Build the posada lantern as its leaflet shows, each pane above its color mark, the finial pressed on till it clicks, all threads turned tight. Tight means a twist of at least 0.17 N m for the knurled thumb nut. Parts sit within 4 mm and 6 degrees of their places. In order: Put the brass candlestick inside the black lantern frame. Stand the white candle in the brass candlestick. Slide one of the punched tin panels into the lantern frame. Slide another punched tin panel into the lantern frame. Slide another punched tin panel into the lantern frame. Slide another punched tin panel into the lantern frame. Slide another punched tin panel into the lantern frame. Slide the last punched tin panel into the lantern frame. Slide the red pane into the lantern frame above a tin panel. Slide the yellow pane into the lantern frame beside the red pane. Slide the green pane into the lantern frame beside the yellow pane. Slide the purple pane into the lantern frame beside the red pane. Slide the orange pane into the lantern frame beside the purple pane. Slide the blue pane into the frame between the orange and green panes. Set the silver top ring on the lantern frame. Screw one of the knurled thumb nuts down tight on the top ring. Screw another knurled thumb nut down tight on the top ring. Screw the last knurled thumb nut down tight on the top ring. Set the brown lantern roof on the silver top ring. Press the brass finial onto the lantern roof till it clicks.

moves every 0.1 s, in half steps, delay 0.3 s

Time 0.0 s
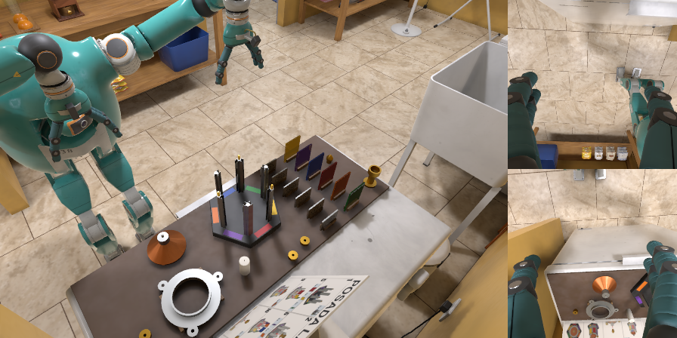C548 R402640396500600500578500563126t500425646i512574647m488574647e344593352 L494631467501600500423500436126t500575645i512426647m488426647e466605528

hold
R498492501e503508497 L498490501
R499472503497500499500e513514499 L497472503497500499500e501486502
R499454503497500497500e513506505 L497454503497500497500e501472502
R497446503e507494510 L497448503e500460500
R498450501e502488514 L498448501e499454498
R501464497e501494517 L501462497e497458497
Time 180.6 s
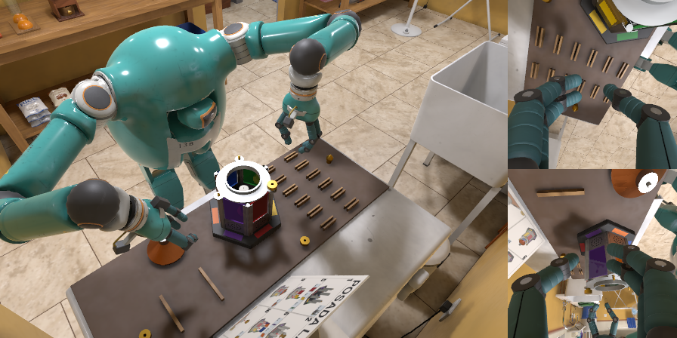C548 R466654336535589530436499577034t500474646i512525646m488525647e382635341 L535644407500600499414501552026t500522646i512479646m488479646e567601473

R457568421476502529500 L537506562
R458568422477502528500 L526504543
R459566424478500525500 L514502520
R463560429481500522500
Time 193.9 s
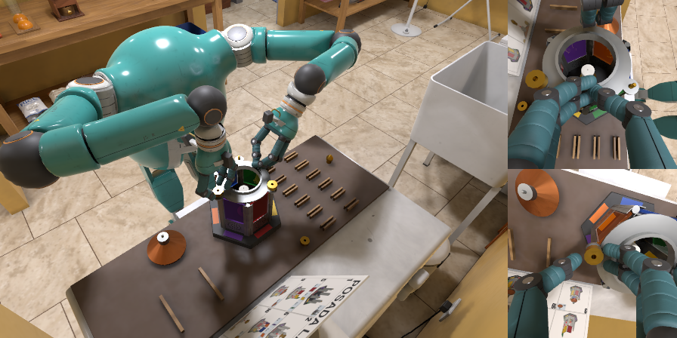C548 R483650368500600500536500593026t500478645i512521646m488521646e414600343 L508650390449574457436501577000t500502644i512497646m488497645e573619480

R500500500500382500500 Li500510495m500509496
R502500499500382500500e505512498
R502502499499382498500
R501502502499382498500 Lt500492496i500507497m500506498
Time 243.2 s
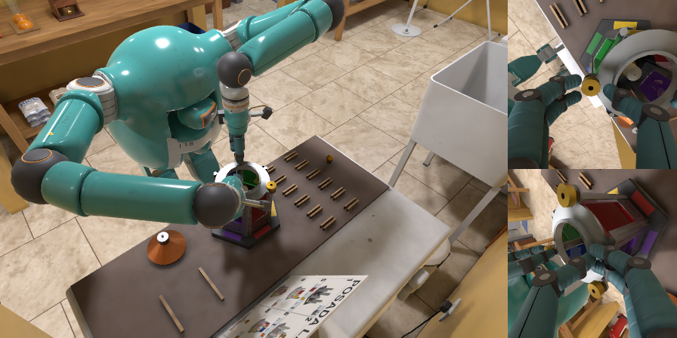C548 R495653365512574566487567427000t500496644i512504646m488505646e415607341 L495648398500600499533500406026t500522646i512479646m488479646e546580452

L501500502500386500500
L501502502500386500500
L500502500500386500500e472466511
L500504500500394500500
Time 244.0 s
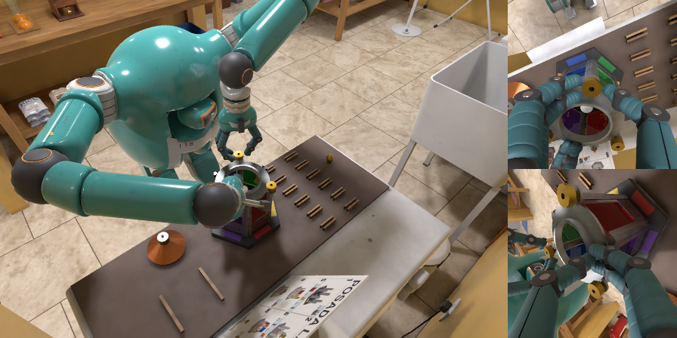C548 R495653365512574566487567427000t500496644i512504646m488505646e415607341 L495649398500600499592501539026t500522646i512479646m488479646e537567456

R500502500 L500500500500502500500t500495500i500503500m500504500
R500504500 L500500500500504500500i500504500
R500506500 L500500500500508500500t500494500m500505500
R500506500 L500500500500512500500t500494500i500504500m500505500
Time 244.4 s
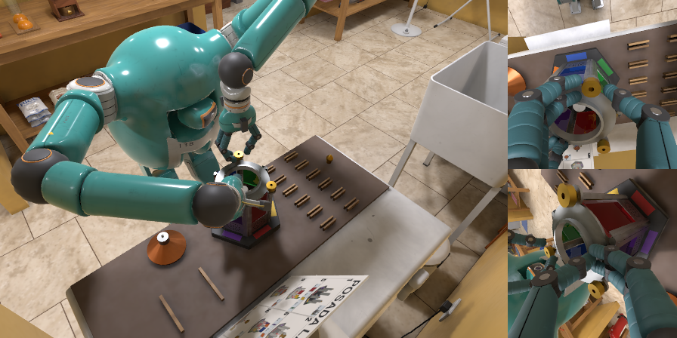C548 R495653365512574566487567427000t500496644i512504646m488505646e415607341 L495649398499600499590501543026t500522646i512479646m488479646e537567456

L499500498500520500500t500500499i500504500m500505500
Rt500504498i500498499m500498499 L499500498500536500500t500500499i500504500m500500501
L499502498500568500500t500495498i500501499m500502499
L500502500500598500500t500488496i500503498m500504498
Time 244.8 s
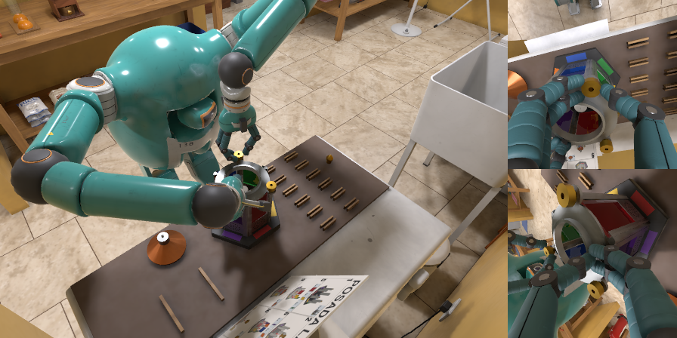C548 R495653365512574566487567427000t500495644i512504646m488505646e415607341 L495649399500600499593501537017t500517646i512483646m488484647e538568456

L500500500500612500500t500484494i500507497m500508496
L499500498500616500500t500485494i500509497m500509496e519530489
L497500499500616500500
L497500499500616500500
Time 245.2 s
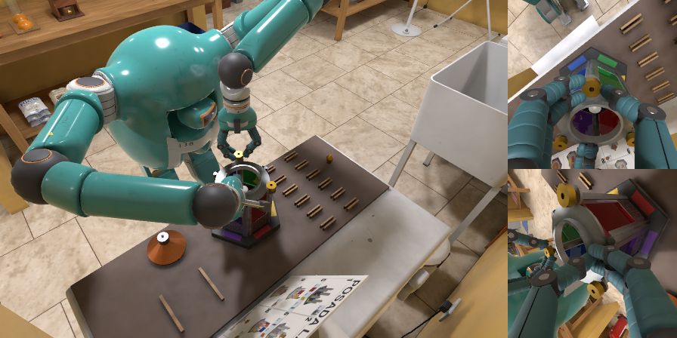C548 R495653365512574566487567427000t500496644i512503646m488504646e415607341 L495649398499600499598500481015t500517645i512484646m488485646e542574454

L497500499500616500500t500486495
L498500501500614500500e512528488
L498498501500614500500
L498500501500616500500
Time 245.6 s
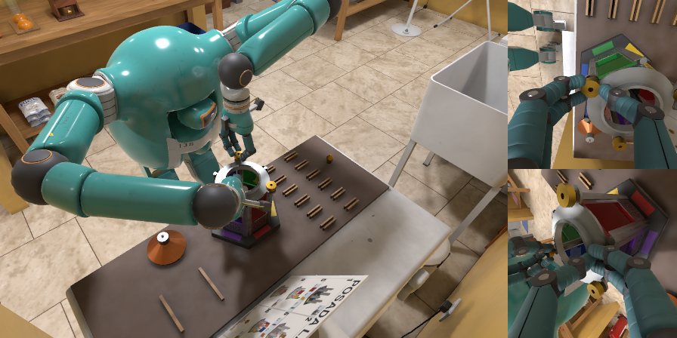C548 R495653365512574566487567427000t500496644i512503646m488504646e415607341 L495649398499600499550499413014t500516645i512484646m488485646e547581451

L500500500500616500500e509524491
L500498500500616500500
L500500500500616500500
L500500500500614500500
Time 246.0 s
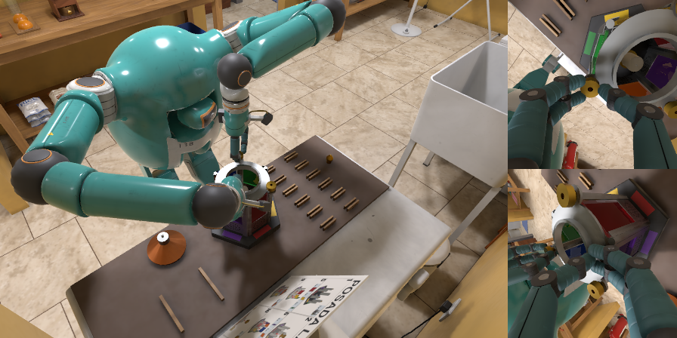C548 R495653365512574566487567427000t500495644i512503646m488504646e415607341 L495649398499600499467499406014t500515645i512484646m488485646e549586449

L500500500500614500500
L500500500500614500500e506522493
L502500499500614500500
L502500499500616500500
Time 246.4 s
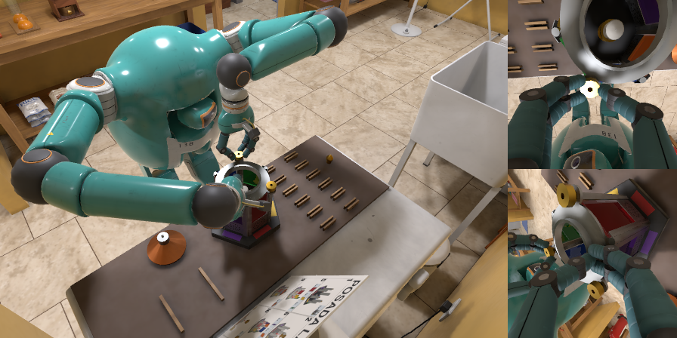C548 R495653365512574566487567427000t500496644i512503646m488504646e415607341 L495649398500600500407499463014t500515645i512484646m488484646e551593447

Rt500501500i500501500m500501500 L501500497500616500500
Rt500503498i500499499m500498499 L501498497498616501500e504520494
Rm500498499 L501498497498616501500
L501498497500616500500
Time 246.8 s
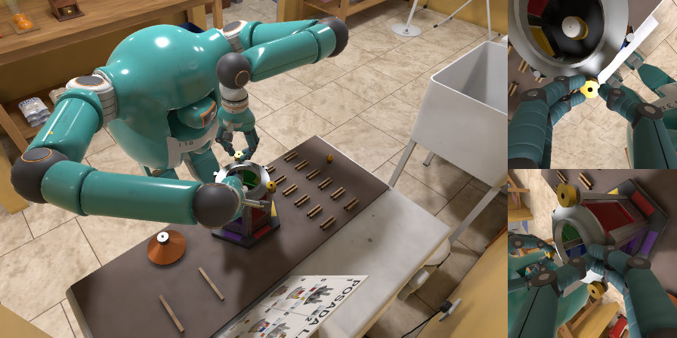C548 R495653365512574566487567427000t500496644i512503646m488504646e415607341 L495649399500600500411500546014t500515646i512484646m488485646e552599445

Rt500503499 L500498496500614500500
Ri500499500 L498500496500614500500e501520493
L498500496498616501500
L498498496500608500500
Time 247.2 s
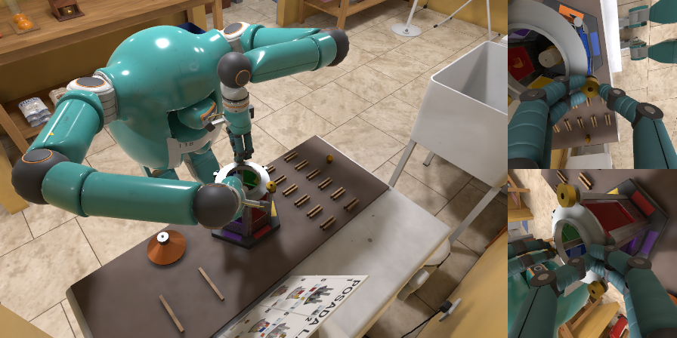C548 R495653365512574566487567427000t500496643i512503645m488504645e415607341 L495649399500600500477500597014t500516646i512484646m488485646e553604444

L498498496500568500500
L497498497500526500500
hold
hold
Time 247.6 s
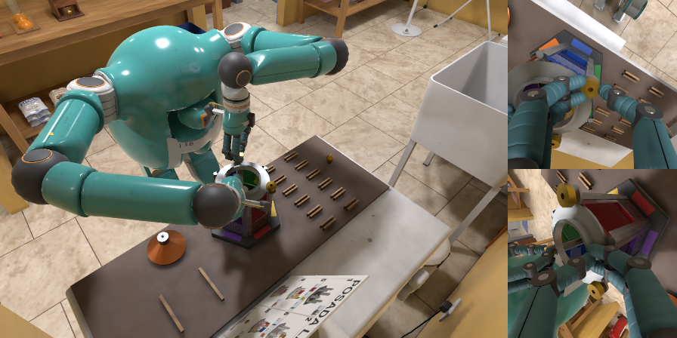C548 R495653365512574566487567427000t500495644i512503646m488504645e415607341 L496649399500600500553500585014t500516646i512484646m488485646e553608443

R500506500 L497498497498496501500t500490496i500507498m500507498
L497498497498492501500t500497499i500502499m500502499
R500508500 L497498499500482500500t500501500i500499500m500499500
L497498499500464500500t500502500i500498500m500498500
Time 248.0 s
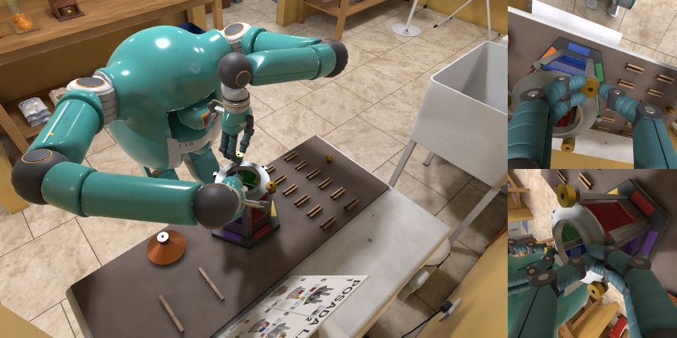C548 R495653365512574566487567427000t500496644i512503646m488504645e415607341 L496649399500600500557500582014t500516646i512484646m488485646e553608443

L497496499500430500500t500503500i500496500m500497500e498478505
Rt500504499 L497496499500400500500t500503500i500495500m500496500
L500498500500386500500t500503499i500496500m500497500
L500500500498384501500i500499500
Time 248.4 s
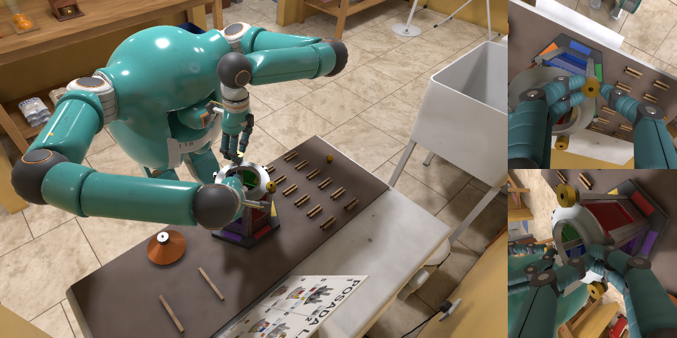C548 R495653365512574566487567427000t500495644i512503646m488504645e415607341 L495649399500600499539501592018t500519646i512483646m488483646e553606443

L500500500498384501500t500502500e499470512
L500500500501384502500t500501500m500499500
L499498498501386502500i500499500
L501500497500384500500i500499500
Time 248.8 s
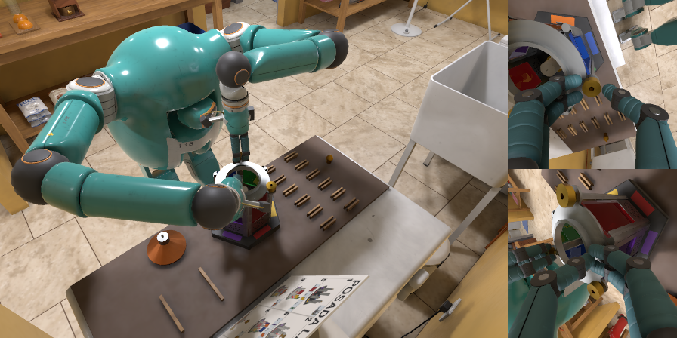C548 R495653365512574566487567427000t500495644i512503646m488504645e415607341 L495649399500600499458501591025t500522645i512479646m488480646e553600445

L501500497500384500500e493470510
L500500500500384500500
L500498500500384500500
L502502499500384500500
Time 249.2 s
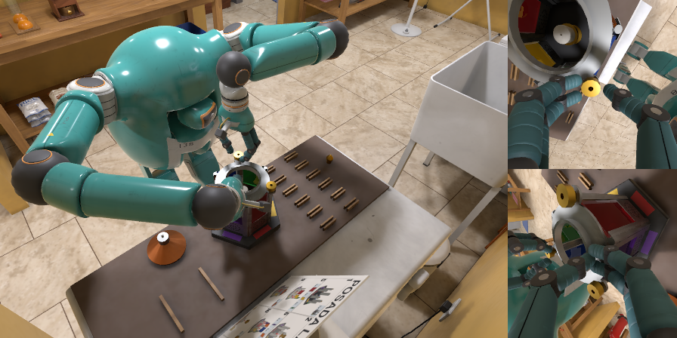C548 R495653365512574566487567427000t500495644i512503646m488504645e415607341 L495649398500600499404500527026t500522646i512479646m488479646e552595447

Re502502499 L501500497500384500500e492470510
L502500499500384500500
L502500499500384500500
L502500499500384500500
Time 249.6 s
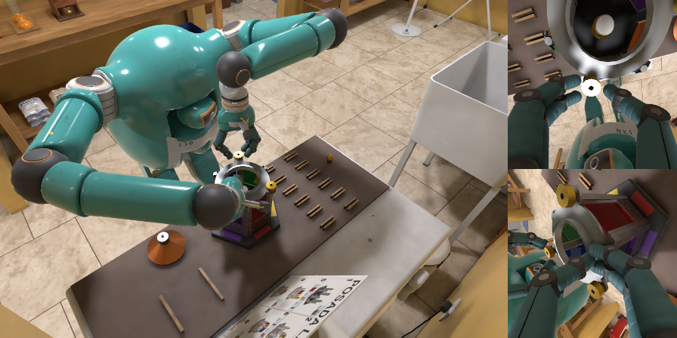C548 R495653365512574566487567427000t500495644i512503646m488504645e415607341 L495649398500600499417499444026t500522646i512479646m488479646e550589448

L502500499500384500500e484468509
L502500499500386500500
L502500499500384500500
L502500499500384500500e483468512
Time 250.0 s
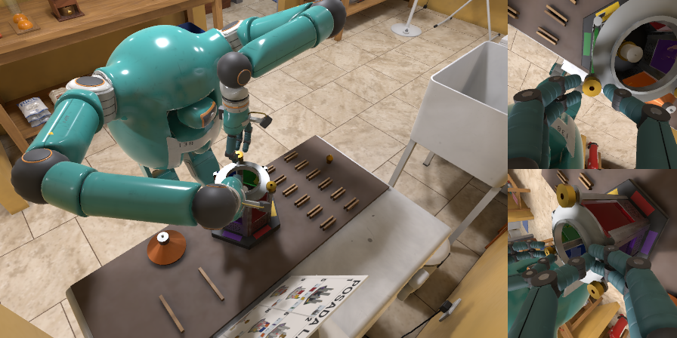C548 R495653365512574566487567427000t500495644i512503646m488504645e415607341 L495649398500600499488499401026t500522646i512479646m488479646e548583451

L502500499500384500500
L501500502500384500500
L501500502500384500500
L503502501500384500500e474464512
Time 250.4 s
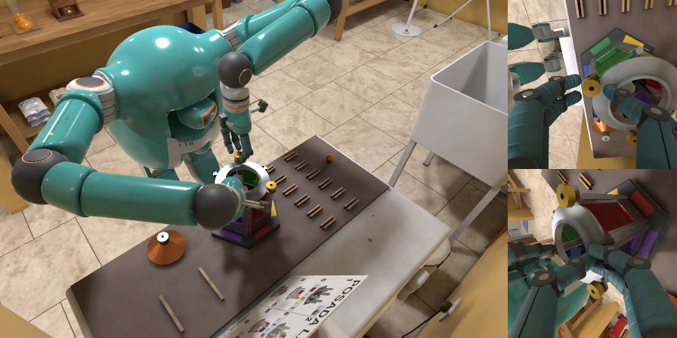C548 R495653365512574566487567427000t500495644i512503646m488504645e415607341 L495649398500600499568500427026t500522646i512479646m488479646e544576453

L500504500500384500500
L500504500500394500500
L500504500500432500500
hold
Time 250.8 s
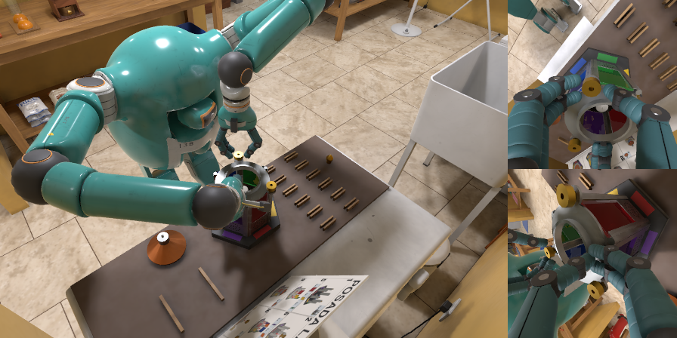C548 R495653365512574566487567427000t500495644i512503646m488504645e415607341 L495649398500600499600500504026t500522646i512479646m488479646e539569455

Ri500498499
hold
Lt500496500i500504500m500504500
L500500500500502500500t500495500
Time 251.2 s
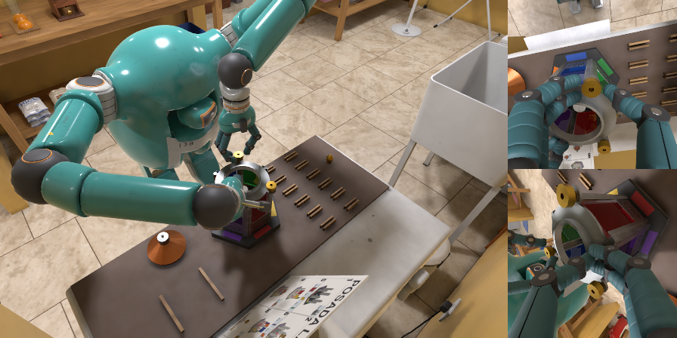C548 R495653365512574566487567427000t500495644i512503646m488504645e415607341 L495649398500600499590501543026t500522646i512479646m488479646e537567456

L500500500500504500500t500495500i500504500m500505500
L502500499500506500500t500495500i500504500m500505500
L502500499500510500500t500500499i500504500m500505500
L500500500500522500500t500501500i500499500m500502500
L500500500500536500500t500494498i500503499m500503499
